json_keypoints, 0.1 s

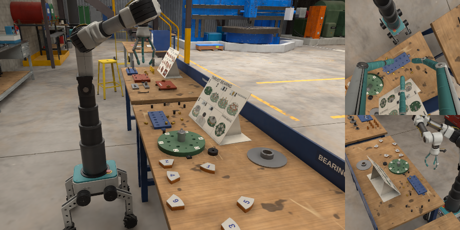R 352 -99 1163, 0 1 -100, 91 42 0, 61, tips 0 -35 200, 33 19 200, -33 19 200. Base. Camera 66 -1620 1434, 28 89 -37, 96 -29 1
{"arm": {"points": [352.2, -99.7, 1282.5, 315.4, -115.9, 1162.4, 389.1, -81.8, 1162.7], "thumb": [0.0, -35.4, 199.9], "index": [32.6, 18.9, 199.8], "middle": [-32.8, 19.0, 199.8]}, "base": [0.0, 0.0, 0.000]}

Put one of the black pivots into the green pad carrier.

{"arm": {"points": [369.2, -182.1, 1282.5, 339.3, -185.7, 1162.6, 398.2, -178.1, 1162.5], "thumb": [0.0, -22.9, 199.8], "index": [21.5, 12.9, 199.8], "middle": [-21.8, 12.9, 199.8]}, "base": [0.0, -0.1, 0.000]}
